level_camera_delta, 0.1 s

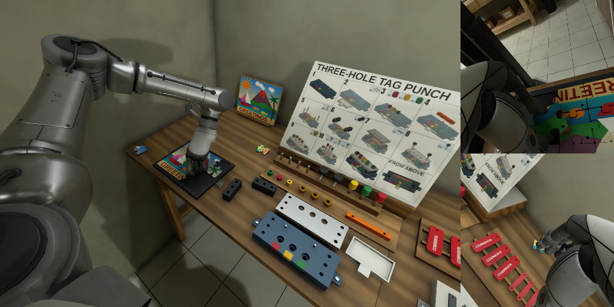R 576 335 93, 0 100 0, 34 0 94, 104, tips 9 -10 133, 25 112 135, 7 113 135, -11 113 131. L -116 508 492, -8 100 2, 28 1 96, 21, tips 15 -24 123, 17 -74 124, 7 -48 68, -11 -47 60. Base. Head 28 42. Camera 1384, 0 67 74, 100 0 0

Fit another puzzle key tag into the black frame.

R500500500500500500500t500500500 L507504493500525501485t501489498i502511496m500500501r499500500 B500500500
